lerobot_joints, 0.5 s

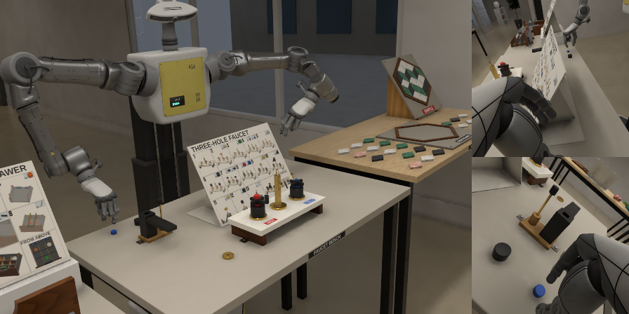R joints 64 106 -142 119 -76 -27 157, 274 -470 53, 0 0 -100, 98 20 0, 18, tips 15 26 134, 17 75 136, 7 47 80, -11 43 71. L joints 35 86 -53 106 -49 65 125, 405 304 220, -41 -12 -91, -28 96 0, 54, tips 13 -16 134, 25 -86 135, 7 -86 135, -11 -44 71. Torso joints 806. Base. Camera 1692 -1122 717, -72 63 -30, 67 74 -6
{"right_j1.pos": 63.8, "right_j2.pos": 106.0, "right_j3.pos": -142.1, "right_j4.pos": 118.6, "right_j5.pos": -76.4, "right_j6.pos": -26.6, "right_j7.pos": 156.8, "right_grip.pos": 18, "right_thumb_x.pos": 14.6, "right_thumb_y.pos": 26.4, "right_thumb_z.pos": 134.1, "right_index_x.pos": 16.7, "right_index_y.pos": 75.0, "right_index_z.pos": 135.6, "right_middle_x.pos": 6.7, "right_middle_y.pos": 46.9, "right_middle_z.pos": 79.8, "right_ring_x.pos": -10.9, "right_ring_y.pos": 43.4, "right_ring_z.pos": 71.1, "left_j1.pos": 34.9, "left_j2.pos": 86.2, "left_j3.pos": -53.2, "left_j4.pos": 106.2, "left_j5.pos": -49.1, "left_j6.pos": 65.3, "left_j7.pos": 125.3, "left_grip.pos": 52, "left_thumb_x.pos": 12.9, "left_thumb_y.pos": -15.7, "left_thumb_z.pos": 134.1, "left_index_x.pos": 25.2, "left_index_y.pos": -85.6, "left_index_z.pos": 135.4, "left_middle_x.pos": 6.9, "left_middle_y.pos": -85.8, "left_middle_z.pos": 135.2, "left_ring_x.pos": -10.8, "left_ring_y.pos": -43.5, "left_ring_z.pos": 71.3, "t1.pos": 806.3, "forward.pos": 0.0, "left.pos": 0.0, "turn_left.pos": 0.0}

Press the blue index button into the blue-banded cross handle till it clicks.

{"right_j1.pos": 54.0, "right_j2.pos": 99.8, "right_j3.pos": -133.1, "right_j4.pos": 115.2, "right_j5.pos": -72.2, "right_j6.pos": -29.4, "right_j7.pos": 155.7, "right_grip.pos": 18, "right_thumb_x.pos": 14.6, "right_thumb_y.pos": 26.7, "right_thumb_z.pos": 134.0, "right_index_x.pos": 16.5, "right_index_y.pos": 74.6, "right_index_z.pos": 135.5, "right_middle_x.pos": 6.5, "right_middle_y.pos": 46.9, "right_middle_z.pos": 79.5, "right_ring_x.pos": -10.9, "right_ring_y.pos": 43.6, "right_ring_z.pos": 70.8, "left_j1.pos": 34.8, "left_j2.pos": 86.3, "left_j3.pos": -53.2, "left_j4.pos": 106.3, "left_j5.pos": -49.1, "left_j6.pos": 65.2, "left_j7.pos": 125.2, "left_grip.pos": 52, "left_thumb_x.pos": 12.8, "left_thumb_y.pos": -15.5, "left_thumb_z.pos": 134.1, "left_index_x.pos": 25.2, "left_index_y.pos": -85.9, "left_index_z.pos": 135.4, "left_middle_x.pos": 6.9, "left_middle_y.pos": -86.0, "left_middle_z.pos": 135.3, "left_ring_x.pos": -10.7, "left_ring_y.pos": -43.5, "left_ring_z.pos": 71.6, "t1.pos": 806.8, "forward.pos": 0.0, "left.pos": 0.0, "turn_left.pos": 0.0}
